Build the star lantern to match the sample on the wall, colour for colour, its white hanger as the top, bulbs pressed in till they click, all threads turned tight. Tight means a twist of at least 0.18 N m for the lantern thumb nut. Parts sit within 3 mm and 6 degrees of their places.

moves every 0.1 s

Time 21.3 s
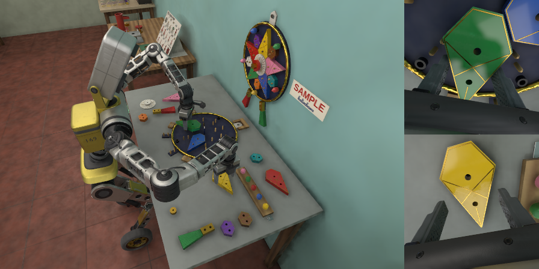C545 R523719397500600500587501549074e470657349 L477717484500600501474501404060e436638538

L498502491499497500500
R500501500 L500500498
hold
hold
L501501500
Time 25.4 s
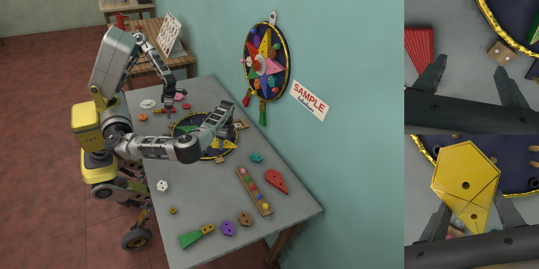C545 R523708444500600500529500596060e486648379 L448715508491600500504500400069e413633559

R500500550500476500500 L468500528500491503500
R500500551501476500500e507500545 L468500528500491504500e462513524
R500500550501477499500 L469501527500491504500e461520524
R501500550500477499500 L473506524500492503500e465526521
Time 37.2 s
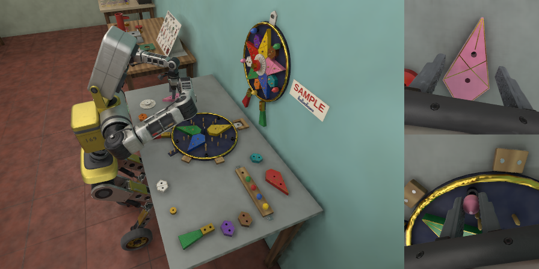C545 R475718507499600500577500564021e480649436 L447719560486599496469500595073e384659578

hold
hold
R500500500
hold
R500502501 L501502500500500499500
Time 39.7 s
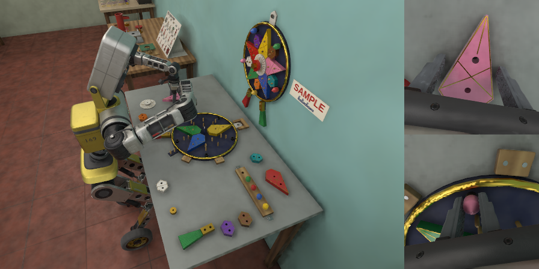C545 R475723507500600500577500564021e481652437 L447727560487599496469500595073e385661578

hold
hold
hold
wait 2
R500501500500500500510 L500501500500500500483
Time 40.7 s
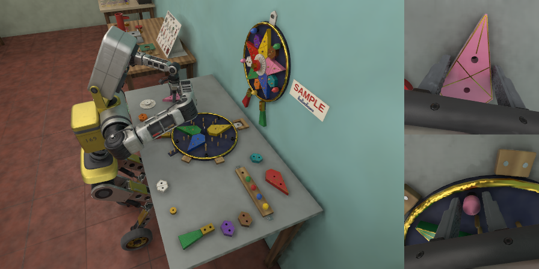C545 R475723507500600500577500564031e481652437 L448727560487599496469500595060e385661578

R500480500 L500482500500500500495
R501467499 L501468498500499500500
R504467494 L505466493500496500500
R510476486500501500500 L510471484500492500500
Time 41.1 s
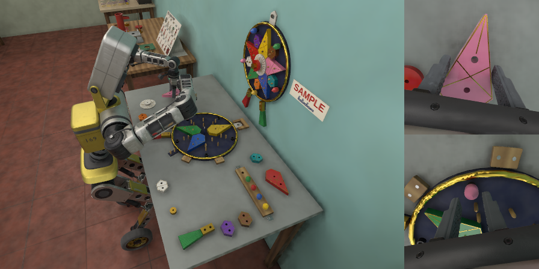C545 R476712506500600501577500564031e480646435 L448716559488599496466500594060e385659578

R518486474500502500500 L519478471500485500500
R524493464500503500500 L526483461500479500500e532485491
R529497458500504500500 L530490455500476500500e536484488
R530499457500504500500 L530495453500475500500
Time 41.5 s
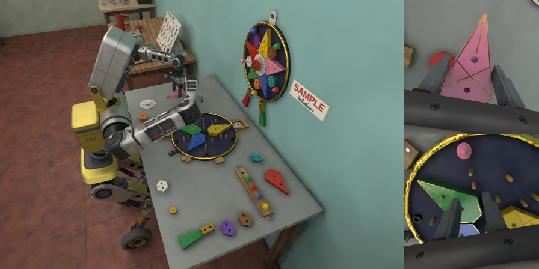C545 R486708492500600501580499560031e485643420 L459708544489599493441500581060e398653574

R529500457499503500500 L530498452500474500500
R529500457499503500500 L531499453499474500500
R530500457499504500500e503499461 L531500453499474499500e537493477
R530500457500504500500e500500463 L531501453500474499500e536491475
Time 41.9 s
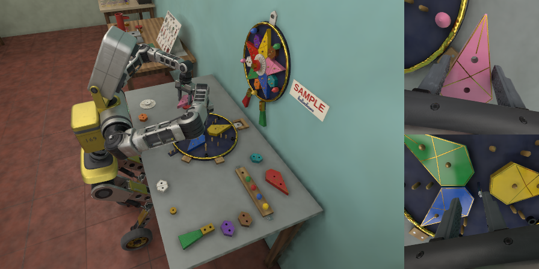C545 R499708473500600500583500556031e488643402 L472708523492599489415500552060e414650566

R530500457500504500500e499502464 L531500453500474499500e535492472
R530501457499504500500 L531500453500474500500e534494469
R530500457499503500500 L531500453500474500500e533496466
R530500457500503500500 L531500453500474499500e531498464
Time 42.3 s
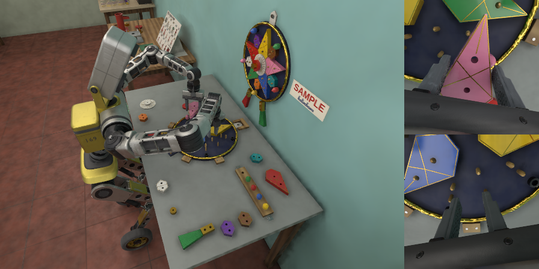C545 R512708455500600500586500552031e487645387 L486708502497599487401499516060e430647552

R529500457500504500500 L531500453500474499500e528497461
R529500457500504500500 L531500454500475499500e526496457
R530500457500504500500 L531500454500475500500
R530500457499504500500 L532499454500474499500
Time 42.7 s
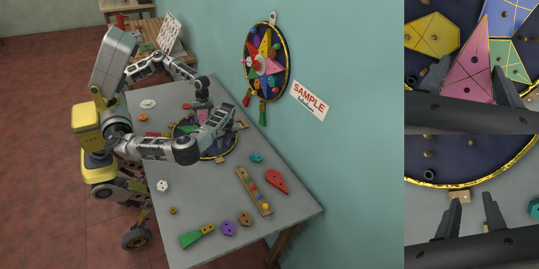C545 R525708436500600501589500546031e485648376 L500708482502599487403499478060e442646533

R530500457499503500500 L532500454500474499500
R530500458500503499500 L530501455500475499500e515508444
R529501457500504499500 L526505461500478499500e511510446
R529503457499504500500 L521509470500483499500e506514455
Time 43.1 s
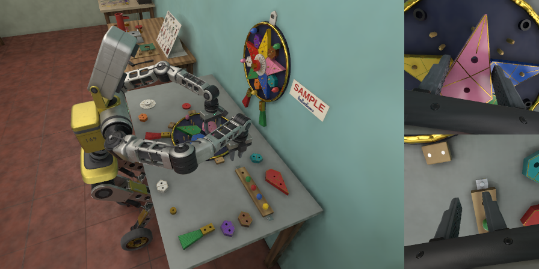C545 R538708417500600501591500542031e483651370 L512709463507599489417500444060e449650509

R529509459499503500500 L513516483500490499500e504515472
R526513463500503500500 L506520493500495500500e501512488
R519512473500503499500 L502516499
R512509484 L501510500
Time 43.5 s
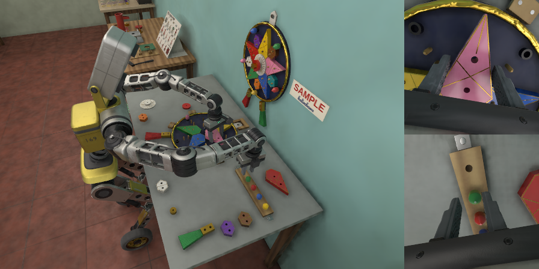C545 R549713401500600501593500537031e484654370 L516716458508599490423500436060e450656501

R506505493
R502501498
L499500501
hold
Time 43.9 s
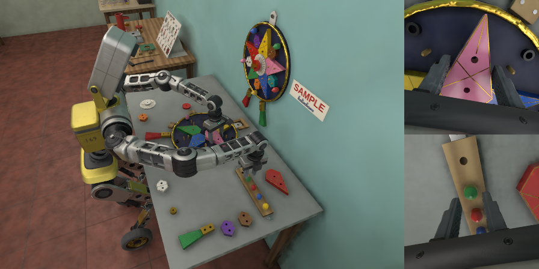C545 R551714399500600500593499537031e484655370 L516717458508599490423500436060e450656501

hold
R499501500500500500504
R499502500 L500501501
R498503500499501501500 L500503502
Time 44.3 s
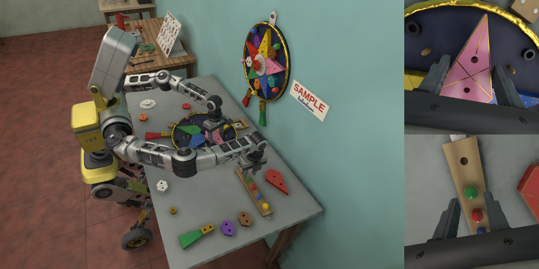C545 R550714399500600500593499537035e484655370 L516717458508599490423500436060e450656502

R499504500 L500504502
R500505500 L500504501
R500505500 L500504500
R500505500 L500504500
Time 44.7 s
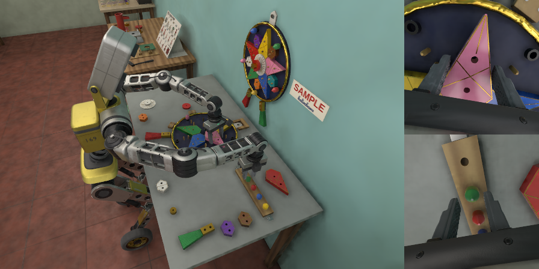C545 R550716399500600499593501536035e485656370 L516719459508599490423500436060e450657502

R500505500 L500504500
R500506500 L500505500
R499506500 L500506500
R499505500 L500505500
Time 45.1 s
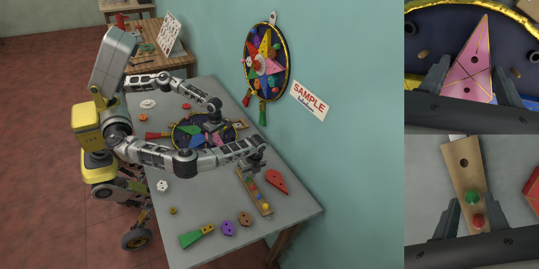C545 R550718399500600499593501536035e485657370 L516721458508599490423500436060e451658502

R500505500 L500504500
R501505500 L500504500
R500505500 L500504500
R500505500 L500504500
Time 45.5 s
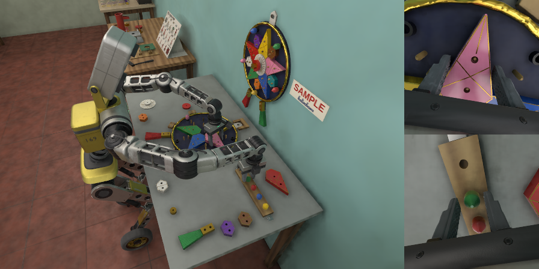C545 R550721399500600499593501536035e485658370 L516723458508599490423500436060e451659502

R500505500 L500504500
R500505500 L500504500
R500505500 L500504500
R500505500 L500504500
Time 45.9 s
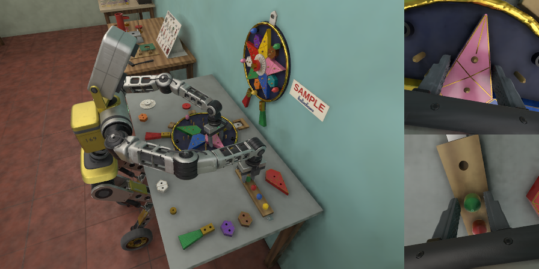C545 R550723399500600499593501536035e485659370 L516725458508599490423500436060e451661502

R500503500
hold
hold
R500500500500500500480 L500501500500500499510
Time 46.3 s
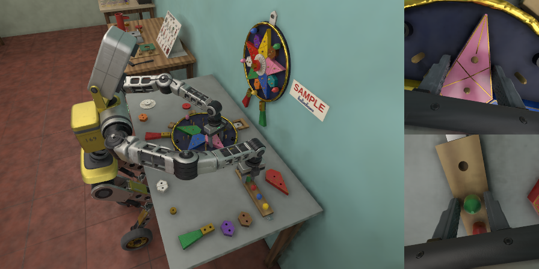C545 R550724399500600499593501536035e485659370 L516725458508599490423500436060e451661502

hold
L500501500500500500500
hold
R500497500 L499496500
R500483500500500499492 L499481500
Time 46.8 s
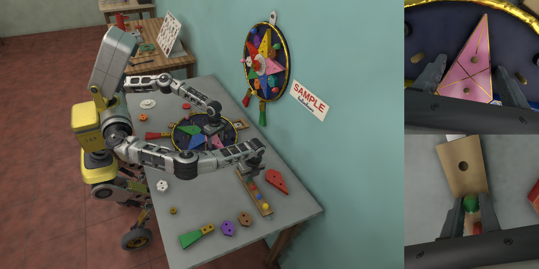C545 R550723399500600499593501536021e485659370 L516725458509599490423500436070e451660502

R500471502501499499500 L498468501
R498472510501496500500 L491466501501502500500
R496481523500491500500 L480472502501504501500e495473517
R493490542499483500500e506490518 L464479503502507502500e491469527
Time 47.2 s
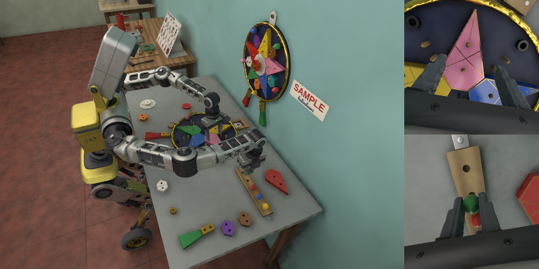C545 R549713404500600500591499542021e485655371 L512712459508599490421501438070e449651507

R490496558500477500500 L450484505503509502500e488469534
R489499566500474500500 L443490505503511503500e487474532
R488500568500472500500 L440495505504512503500e486478528
R488501569500472500500 L439499505504512503500e487481523
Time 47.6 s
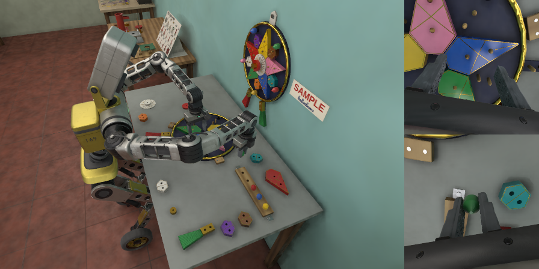C545 R544711431500600500568500573021e489652385 L488707461504600495413501451070e444639520

R488504569500473500500 L441501505504511503500e487483519
R489510567501473500500 L449501504503509502500
R490516560501475500500 L460501503503508502500
R493515544500482500500 L476500502502505502500
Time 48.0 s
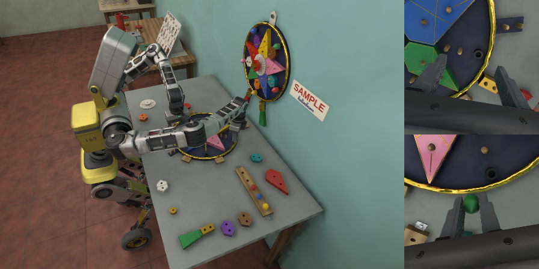C545 R539715460500600500534500594021e491656406 L466707462502600499407501464070e439633527

R496511527500489499500 L489500500
R498505512
R499502503501499500500
hold
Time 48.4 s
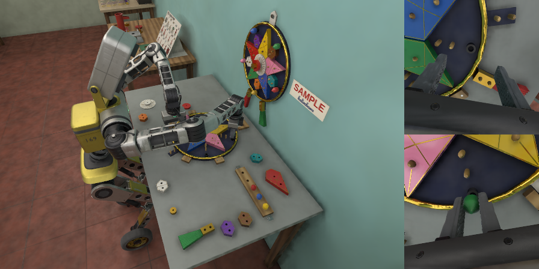C545 R538718467501600500524500597021e490658413 L463707462501600500406501466070e438633527

hold
hold
R501501500
R502503500499501500500
R502504500
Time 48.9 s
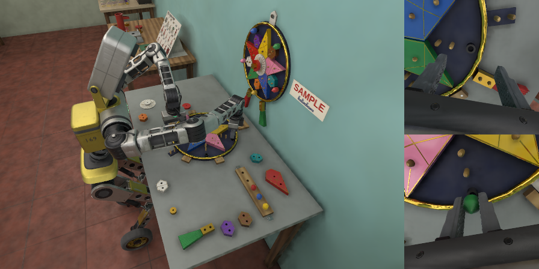C545 R538719467500600500525500597021e490658413 L463707462500600500406500466070e438633527

R501504500
R500504500
R500505500
R500505500
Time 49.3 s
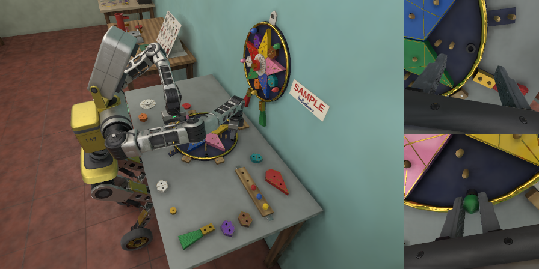C545 R538721467500600500525500597021e490659414 L463707462500600500406500466070e438633527

R500504500
R500504500
R500504500
R500505500
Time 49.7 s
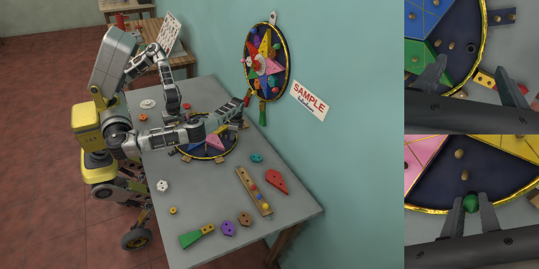C545 R538723467500600500525500597021e491660414 L463707462500600500406500466070e438633527

R500505500
R500507500
R500509500
R500511500
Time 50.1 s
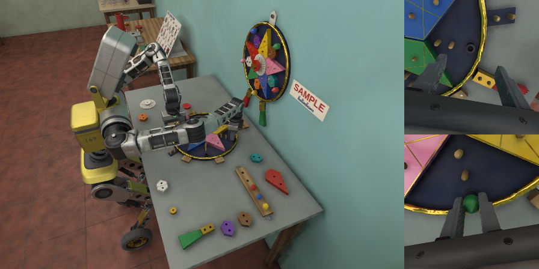C545 R538723467501600500525500597021e491660414 L463707462501600500406501466070e438633527

R500512500
R500512499
hold
R500501500
hold
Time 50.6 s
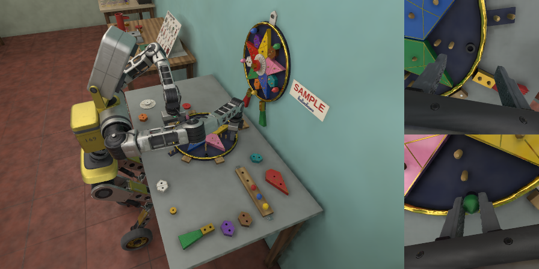C545 R539723467501600500525500597021e491660414 L463707462500600500406500466070e438633527

hold
hold
hold
hold
R500501499500500500510
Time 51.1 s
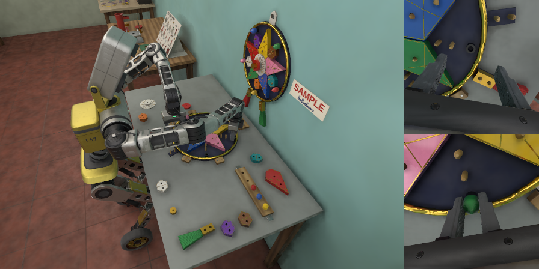C545 R539723467501600500525500597021e491660414 L463707462500600500406500466070e438633527

hold
hold
R500500500
R500490500
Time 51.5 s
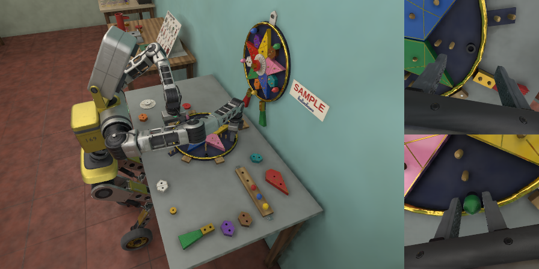C545 R538723467501600500525500597031e491660414 L463707462500600500406500466070e438633527

R500473500
R499465496500501500500
R496469487500504500500
R492477472500508500500
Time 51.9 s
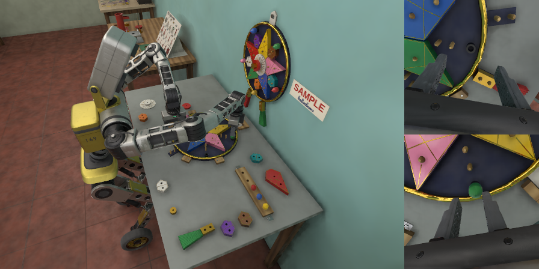C545 R538711465501600500528500596031e490654410 L463707462500600500406500466070e438633527

R487484456500514500500
R484490445500518500500
R482496440500519501500
R482499438500519501500e484495439
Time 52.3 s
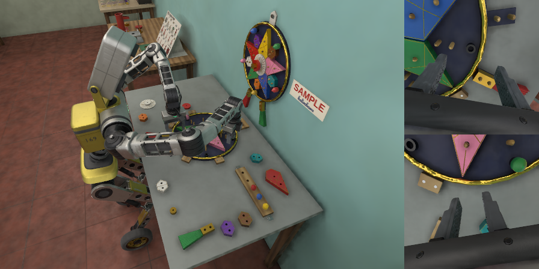C545 R531706443501600500550500587031e488649385 L463707462500600500406500466070e438633527

R482500437500520501500
R481500437500520501500
R481501437500520501500
R482501438500520501500
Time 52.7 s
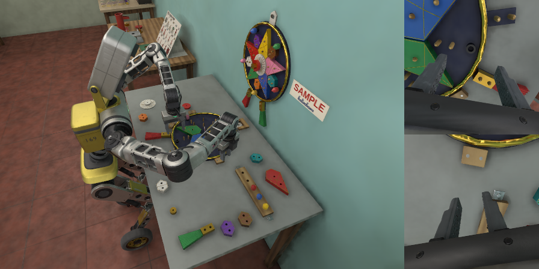C545 R524706415501600500573499568031e477651360 L464707462500600500406500466070e438633527

R482501438499520501500
R482501438499520500500
R482500440500519500500
R485500450500515501500
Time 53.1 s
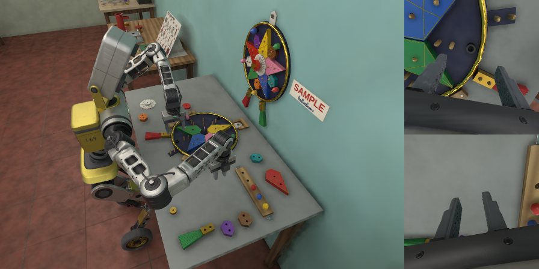C545 R516706389501600501590499544031e462659341 L463707462500600500406500466070e438633527

R490501466499511501500
R495500481499506500500
R498500492
R500500498500501501500
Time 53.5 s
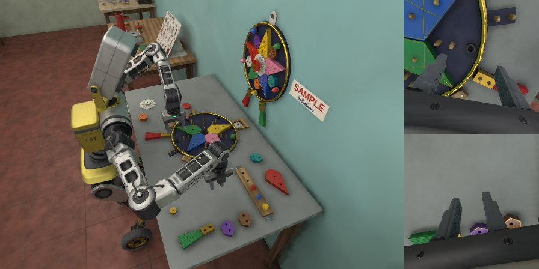C545 R513706379501600500594499535031e455662337 L463707462500600500406500466070e438633527

hold
hold
B500500501
B499500506
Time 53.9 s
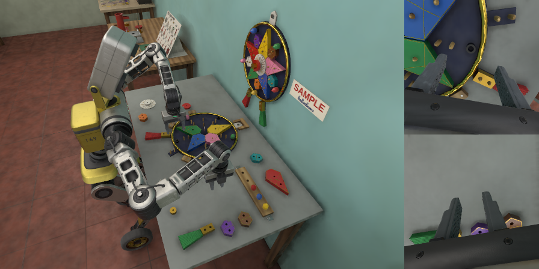C545 R513706379500600500594500534031e456662337 L463707462500600500406500466070e438633527

B497500512
B495500519
B493500525
B492500531
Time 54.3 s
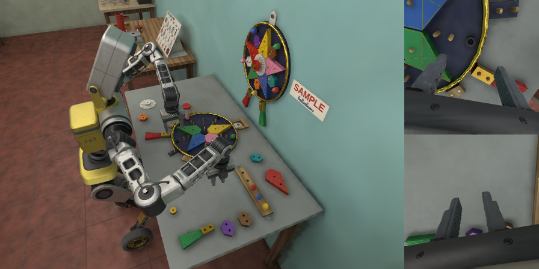C545 R515706385500600500592500539031e460662340 L461707466500600500408500461070e432633529

R500500501 B491500536
L500500501 B489499542
B488499548
B487499553
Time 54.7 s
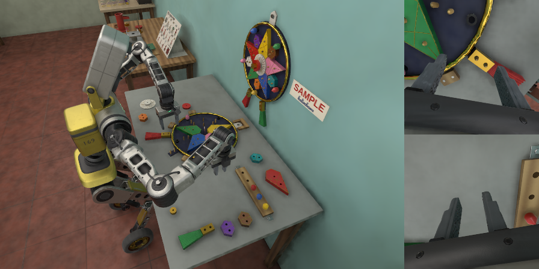C545 R518706400500600500586500550031e469662348 L454707473500600500414500449070e417633533

B486499558
R500500501500499499500 B484499562
B483499567
R500499500500500500500 B482499570
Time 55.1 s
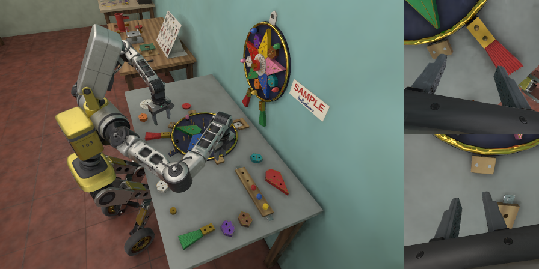C545 R518706423500600500575500566031e480662363 L442707483500600500425500434070e395633534

B482499574
R500500500 B481499577
B480499579
L499500500 B479499581
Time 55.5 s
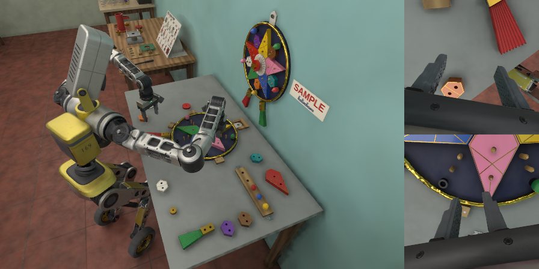C545 R513706451500600500558500582031e490662383 L425707491500600500442500419070e367633530

R500500500 B479498583
B479498584
B479498585
B479498585
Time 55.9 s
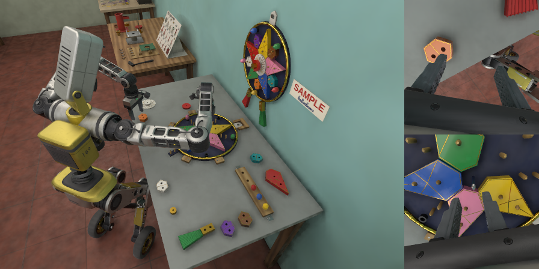C545 R500706478500600500535500594031e495662407 L404707495500600500464500407070e339633518

B479498584
B479499583
B479499583
B480499581
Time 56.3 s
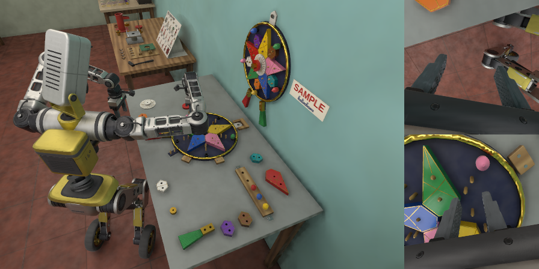C545 R480706502500600500511500599031e493662432 L384707494500600500489500401070e314633500

B480498579
B481498576
B482499573
B483499569
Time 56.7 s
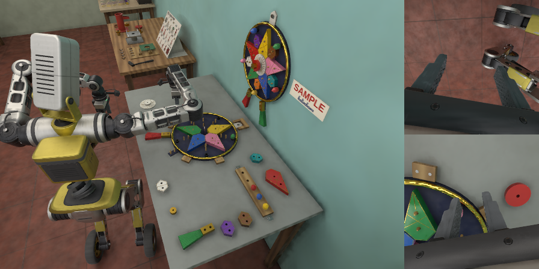C545 R458706518500600500487500599031e487662453 L366707488500600500512500401070e297633478

B483499565
L501500500 B484499561
B486499556
B488499551
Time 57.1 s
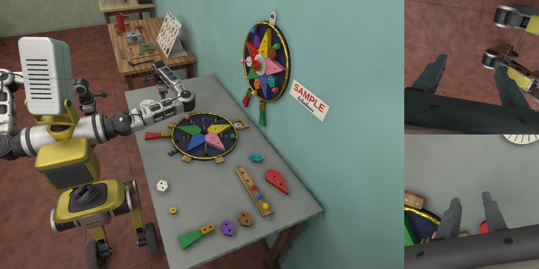C545 R437706527500600500469500595031e478662469 L353707481500600500531500405070e287633458

R501500500 B489500546
B490500541
B491500535
B492500529
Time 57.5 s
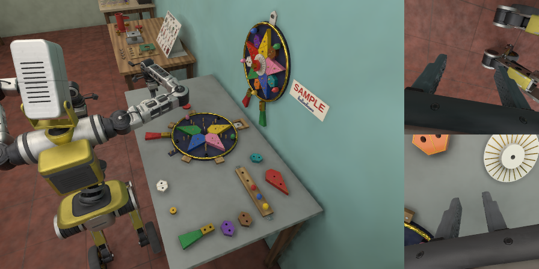C545 R423706532500600500457500590031e470662478 L345707474500600500543500410070e282633443

B494500523
R501500499 B496500517
L501500501 B498500510
B498500504
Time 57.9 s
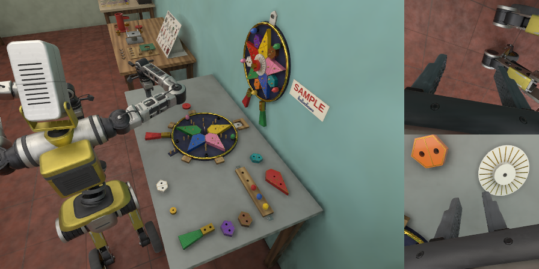C545 R417706532500600500452500588031e467662482 L342707471500600500548500412070e281633437

B493500499
B482500495
B469500491
B457500488
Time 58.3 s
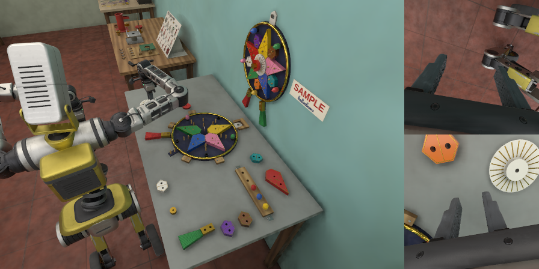C545 R422706526500600500453500588031e472662474 L346707466500600500546500411070e285633432

B447501485
B441501484
B438501483
B437501482
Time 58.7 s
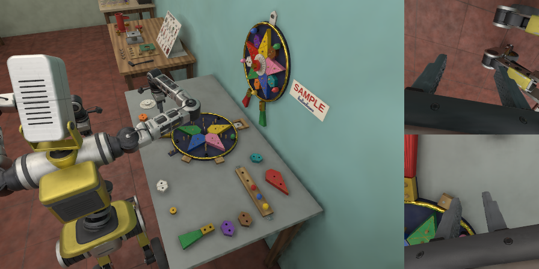C545 R440706501500600500458500591031e487662447 L361707445500600500542500409070e299633414

B439501483
R500500500 B444501484
B451501486
B461500489
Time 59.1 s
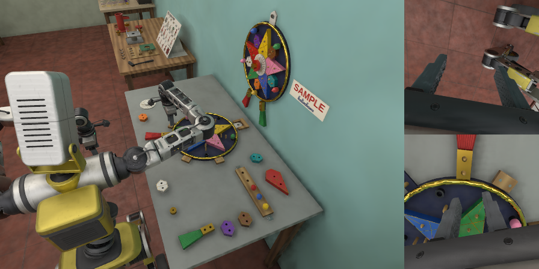C545 R457706475500600500462500593031e501662420 L376707423500600501537501407070e312633396

B473500493
B486500496
B498500495
B508500487
